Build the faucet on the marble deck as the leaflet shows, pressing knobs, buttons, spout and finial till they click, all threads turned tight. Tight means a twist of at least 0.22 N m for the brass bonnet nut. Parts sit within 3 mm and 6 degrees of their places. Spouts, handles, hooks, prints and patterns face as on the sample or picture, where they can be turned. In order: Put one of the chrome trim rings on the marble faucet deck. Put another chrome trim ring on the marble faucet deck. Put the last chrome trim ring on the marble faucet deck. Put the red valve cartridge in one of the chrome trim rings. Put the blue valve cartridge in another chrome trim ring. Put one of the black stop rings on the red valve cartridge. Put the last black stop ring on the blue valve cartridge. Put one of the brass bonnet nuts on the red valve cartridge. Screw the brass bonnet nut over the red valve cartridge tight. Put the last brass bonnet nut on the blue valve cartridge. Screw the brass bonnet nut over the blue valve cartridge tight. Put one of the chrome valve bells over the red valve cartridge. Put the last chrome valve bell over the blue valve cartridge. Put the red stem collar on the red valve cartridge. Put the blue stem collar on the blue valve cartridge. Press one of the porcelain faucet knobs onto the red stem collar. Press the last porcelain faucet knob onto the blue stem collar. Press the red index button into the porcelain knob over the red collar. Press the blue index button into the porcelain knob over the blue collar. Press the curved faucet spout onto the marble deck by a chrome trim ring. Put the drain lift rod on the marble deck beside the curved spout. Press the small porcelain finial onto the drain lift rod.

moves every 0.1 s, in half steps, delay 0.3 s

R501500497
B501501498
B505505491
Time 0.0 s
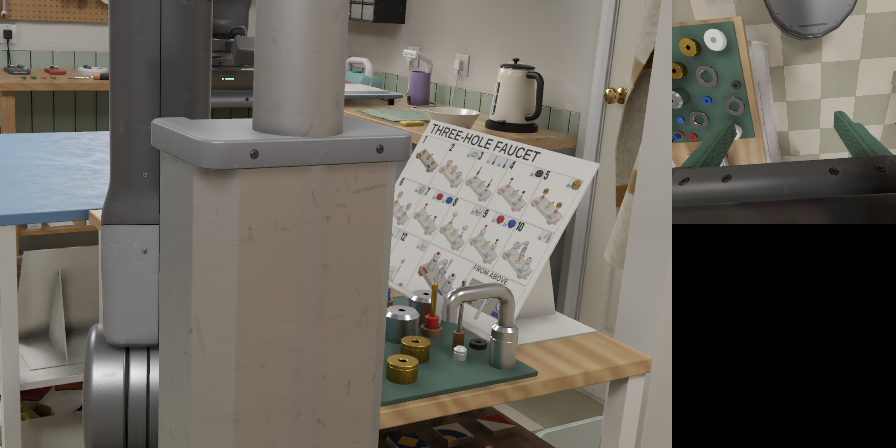C514 R466558523500600500413500450110e468478427

B511510482
B517515473
B522519464
B526523456
B531526449
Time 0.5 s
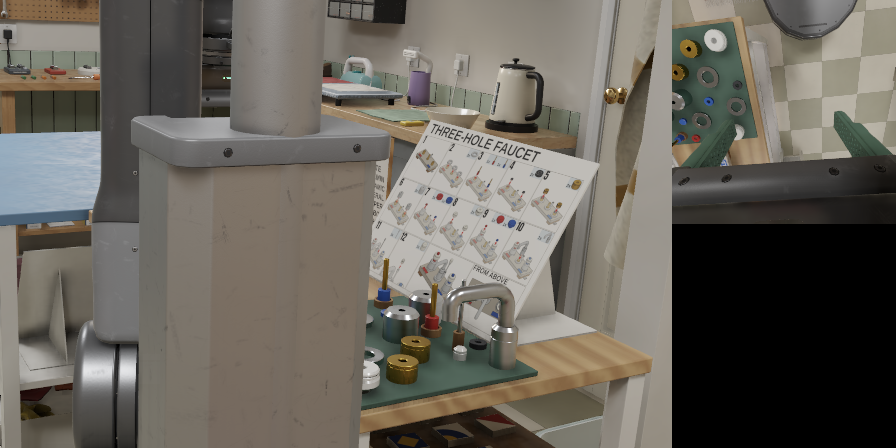C514 R466558524500600500412500453110e466478428

B535530442
B539533436
B542535431
B545537426
B548539422
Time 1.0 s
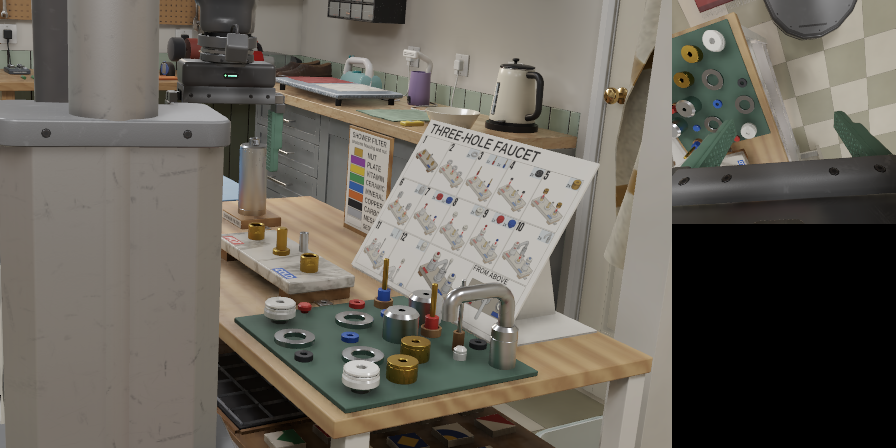C514 R467558533500600500404500471110e450478437

B550539421
B550540419
B549539418
B549540419
B549540421
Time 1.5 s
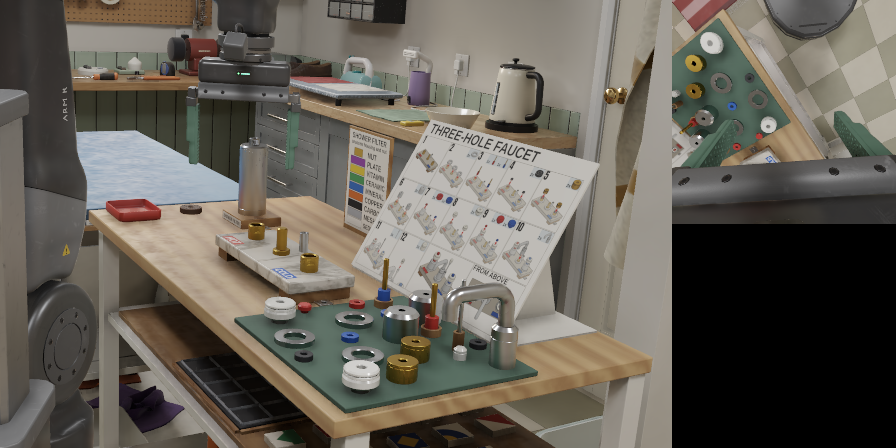C514 R473558543499600500400499499110e430478462

B547539424
B545536428
B541534432
B538531438
B534529444
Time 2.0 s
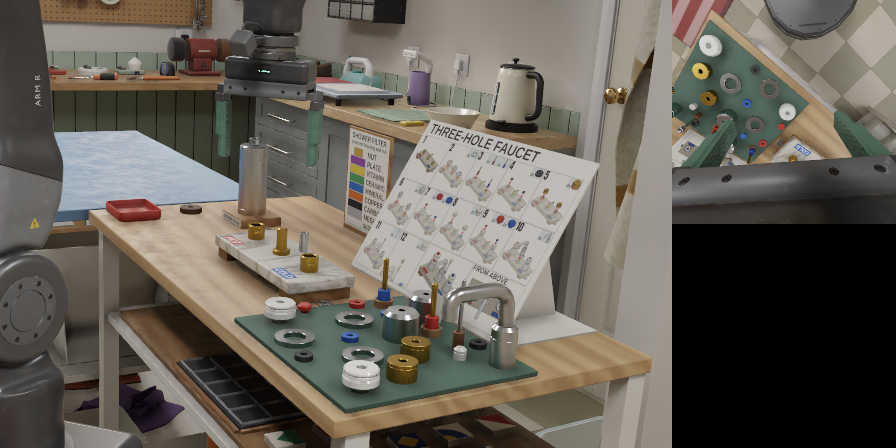C514 R479558554500600500404500529110e416478489

B529525451
B524521459
B520517467
B515513475
B509509484
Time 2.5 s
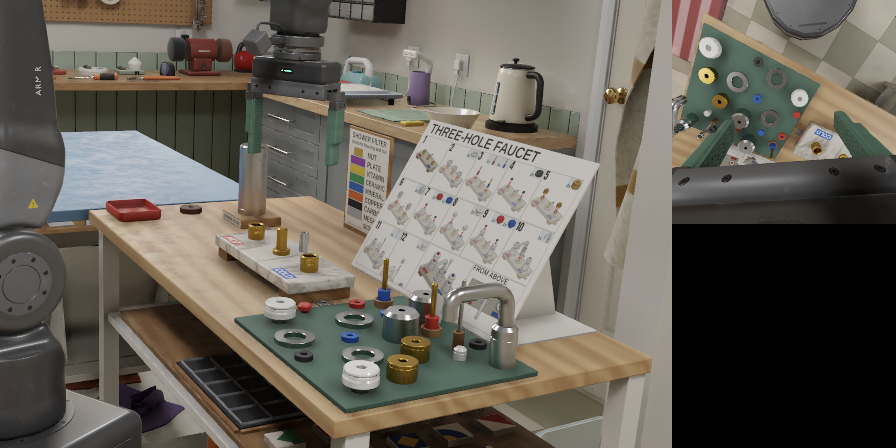C514 R487558560500600500413500549110e410478511

hold
hold
hold
hold
hold
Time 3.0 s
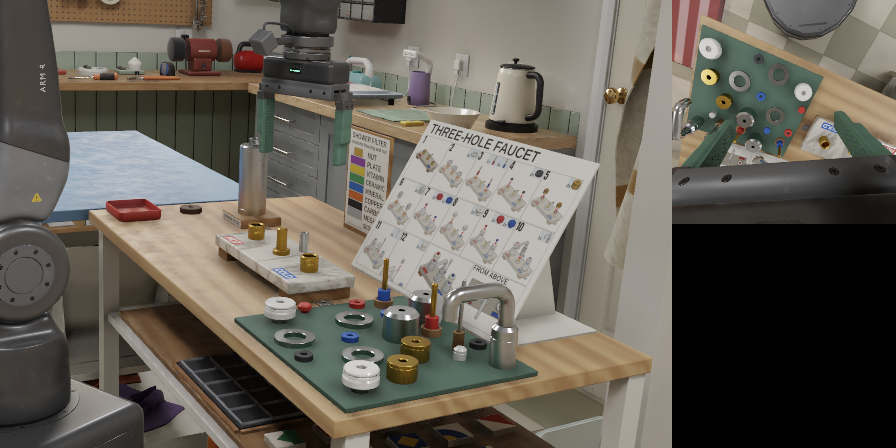C514 R489558561500600500416500554110e410478519

R501508508500514500500
R503516518500528500500
R503522525500544500500
R503522525500554500500
R501520521500548500500
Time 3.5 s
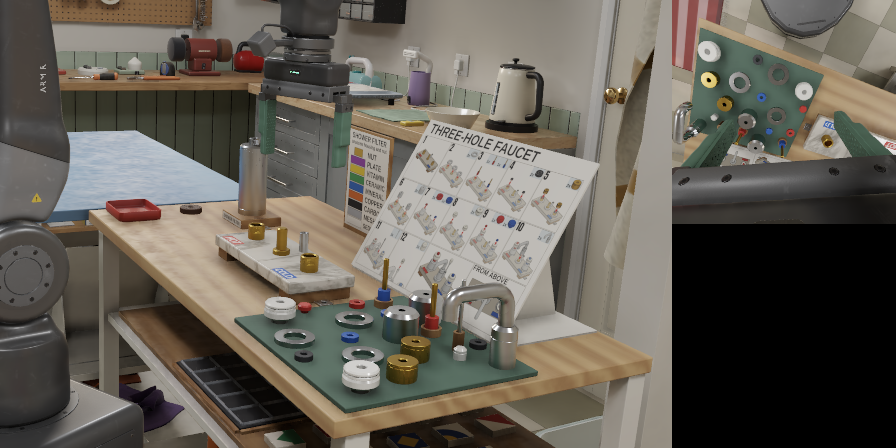C514 R489560562500600500420500560110e410478519

R503516518500532500500
R502510510502516499500
hold
R497500499500500500500
hold
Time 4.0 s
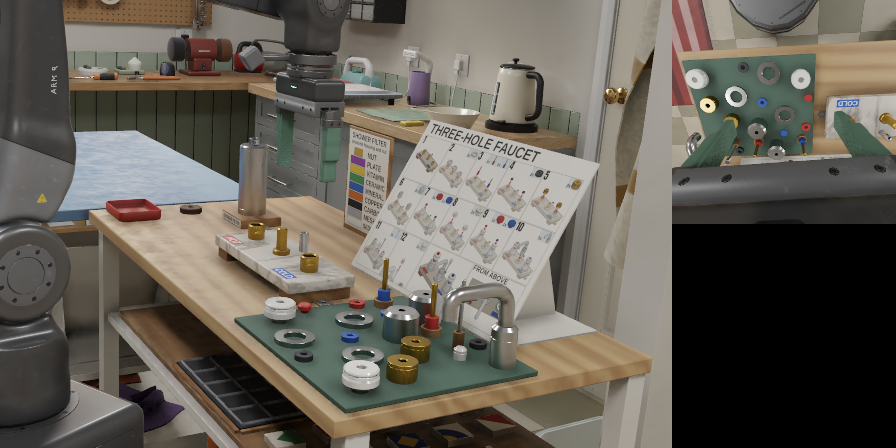C514 R491565568500600500448500586110e414479523

R497502499
R498518494500498500500
R500540487500494500481
R500566483500488500500
R498584477500484500465
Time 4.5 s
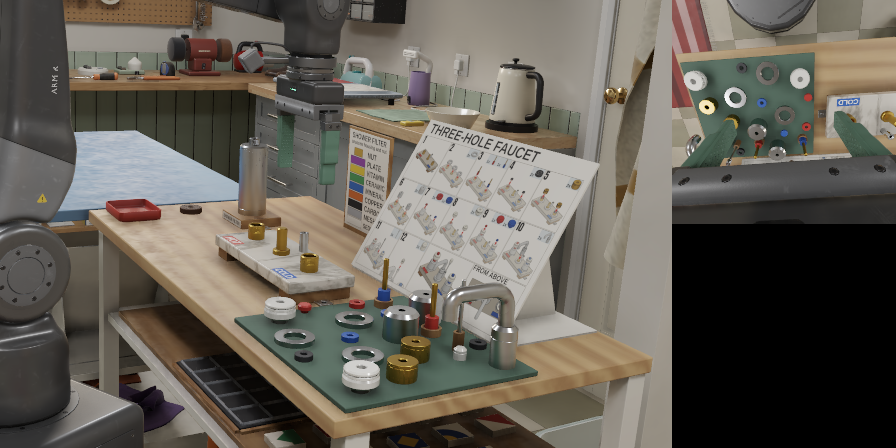C514 R490566567500600500449500586110e414479523

R497594475500482500500
R499596475499482498464
R498594477499482498500
R498594477500484500500
R499594479502488499500
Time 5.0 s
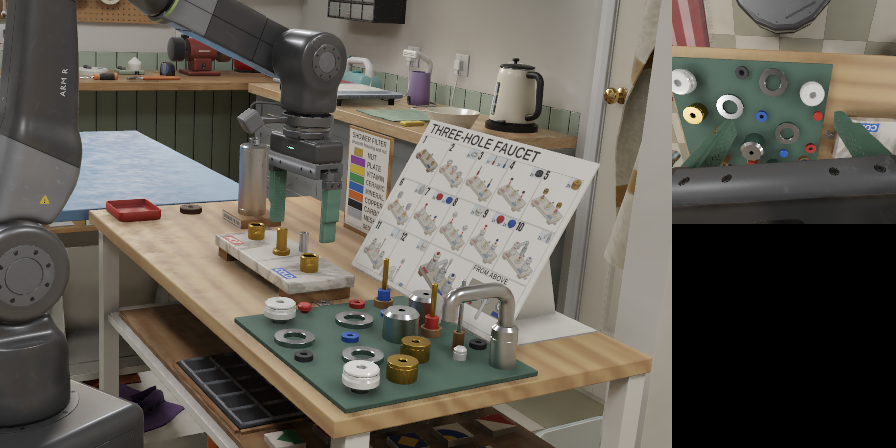C514 R490587562499600500438500579110e419480526

R497588482502492499500
R498568488
R500546494
R499522496
hold
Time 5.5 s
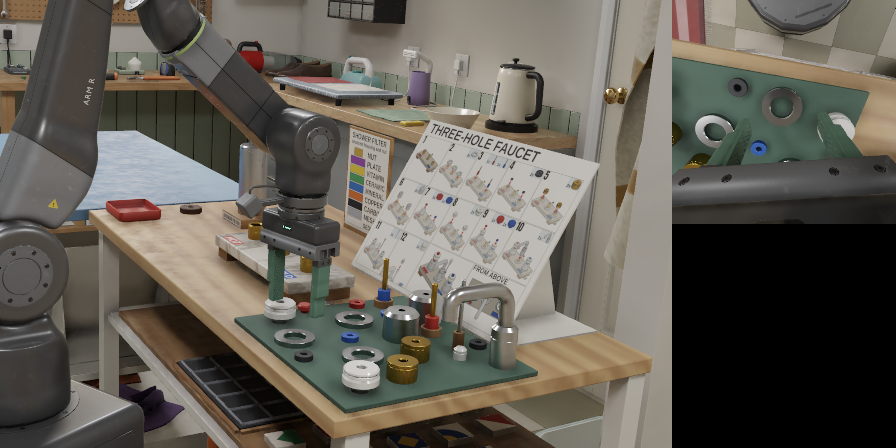C514 R490612557500600500429500571074e432483535

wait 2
R498500501
hold
R498506501
R500516500
R500524500
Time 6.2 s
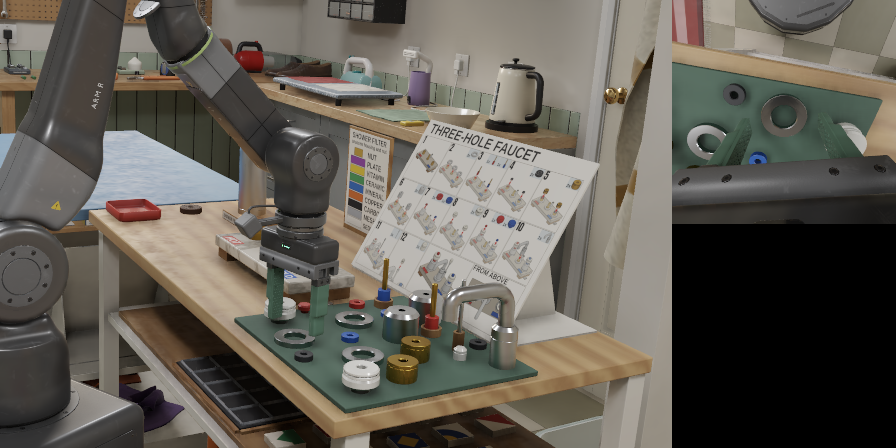C514 R490616556500600500430500571074e436485537

R500522500
R497514499
R497506499
hold
hold
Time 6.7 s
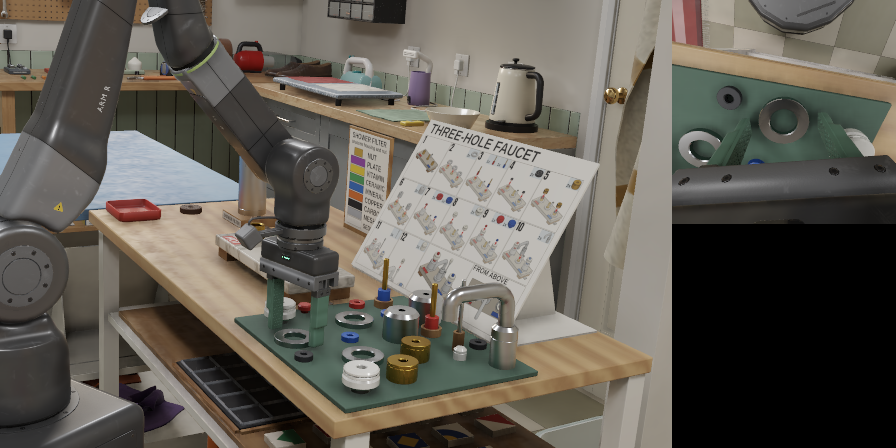C514 R490621556500600500430500571074e439487540

R498500501500500500460
R498500501500500500460
R499498498500500500460
R499498498
R498498501500500500460
R498500501499500498490
R499486498499500498490
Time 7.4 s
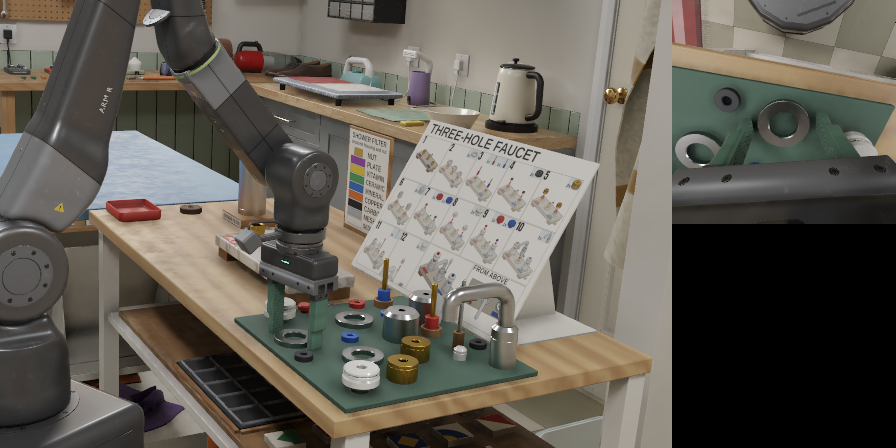C514 R490622556500600500430500571059e440487540

R499464498500500500490
R495442515
R488426541
R483430568500502500500
R480446589500506500500
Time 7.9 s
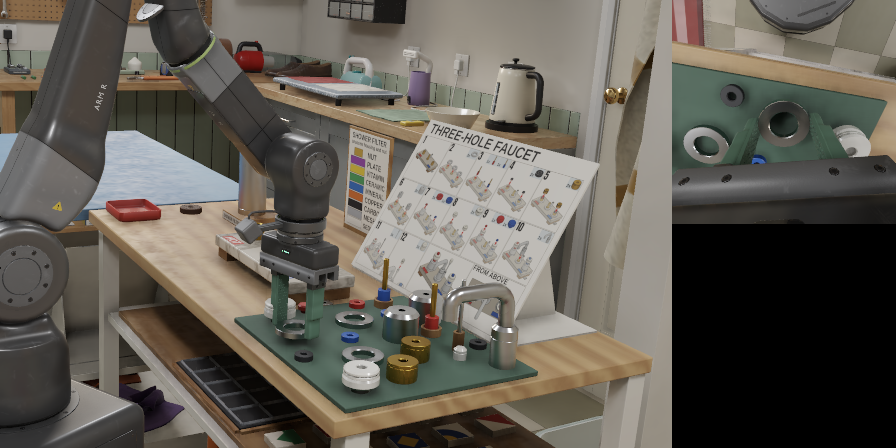C514 R490617556500600500430500571056e437486538

R477462598500508500500
R475470604501510502500
R475478604501510502500
R476482605500510500500
R476486605502510499500
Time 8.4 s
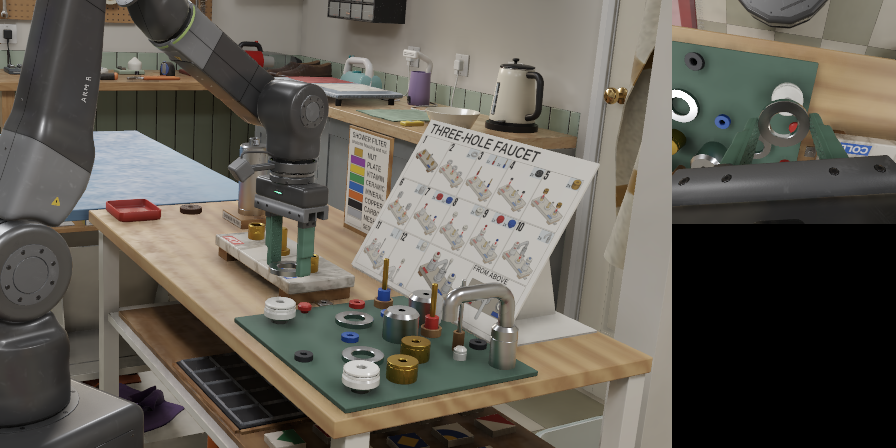C514 R485602578500600499433501574056e427483538

R474488606503510501500
R474492606503510501500
R476494605502510499500
R476496605500510500500
R476500605500510500500
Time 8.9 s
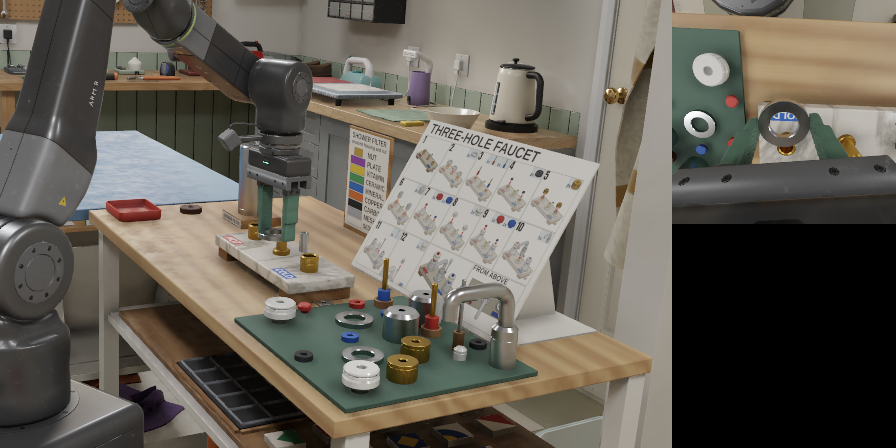C514 R479597607500600499441500580056e427486550

R476504605502508499500
R475508604502508499500
R474514602503506501500
R475522599503504501500
R482528582
